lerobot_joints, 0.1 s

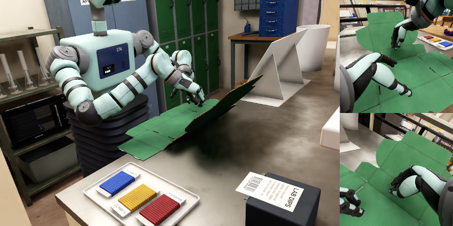R joints 59 30 -35 102 65 -99 96, 568 -30 97, 5 37 -93, 100 -2 5, 7, tips 13 30 104, 18 49 105, 3 49 105. L joints 38 29 -26 124 69 -91 95, 453 17 82, -10 -66 -74, -99 12 2, 78, tips 12 6 104, 17 -84 106, 4 -84 105. Torso joints 265. Base. Camera 1064 -799 456, -59 71 -39, 79 60 -9
{"right_j1.pos": 59.1, "right_j2.pos": 29.8, "right_j3.pos": -35.1, "right_j4.pos": 102.1, "right_j5.pos": 65.5, "right_j6.pos": -98.7, "right_j7.pos": 96.3, "right_grip.pos": 8, "right_thumb_x.pos": 12.8, "right_thumb_y.pos": 29.8, "right_thumb_z.pos": 104.2, "right_index_x.pos": 17.5, "right_index_y.pos": 49.0, "right_index_z.pos": 105.4, "right_middle_x.pos": 3.4, "right_middle_y.pos": 49.4, "right_middle_z.pos": 105.2, "left_j1.pos": 37.7, "left_j2.pos": 29.3, "left_j3.pos": -26.4, "left_j4.pos": 124.1, "left_j5.pos": 68.8, "left_j6.pos": -90.6, "left_j7.pos": 94.9, "left_grip.pos": 96, "left_thumb_x.pos": 12.4, "left_thumb_y.pos": 5.9, "left_thumb_z.pos": 104.4, "left_index_x.pos": 17.4, "left_index_y.pos": -84.3, "left_index_z.pos": 105.8, "left_middle_x.pos": 3.8, "left_middle_y.pos": -84.3, "left_middle_z.pos": 105.3, "t1.pos": 265.1, "forward.pos": 0.0, "left.pos": 0.0, "turn_left.pos": 0.0}

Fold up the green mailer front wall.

{"right_j1.pos": 59.3, "right_j2.pos": 29.4, "right_j3.pos": -35.2, "right_j4.pos": 100.6, "right_j5.pos": 65.1, "right_j6.pos": -97.7, "right_j7.pos": 95.3, "right_grip.pos": 9, "right_thumb_x.pos": 12.9, "right_thumb_y.pos": 29.2, "right_thumb_z.pos": 104.5, "right_index_x.pos": 17.8, "right_index_y.pos": 49.2, "right_index_z.pos": 105.9, "right_middle_x.pos": 3.5, "right_middle_y.pos": 49.0, "right_middle_z.pos": 105.7, "left_j1.pos": 37.7, "left_j2.pos": 29.2, "left_j3.pos": -26.3, "left_j4.pos": 122.8, "left_j5.pos": 69.0, "left_j6.pos": -89.9, "left_j7.pos": 94.0, "left_grip.pos": 97, "left_thumb_x.pos": 12.5, "left_thumb_y.pos": 5.4, "left_thumb_z.pos": 104.7, "left_index_x.pos": 17.3, "left_index_y.pos": -84.2, "left_index_z.pos": 105.9, "left_middle_x.pos": 3.8, "left_middle_y.pos": -84.4, "left_middle_z.pos": 105.3, "t1.pos": 265.3, "forward.pos": -28.3, "left.pos": 3.7, "turn_left.pos": -4.2}
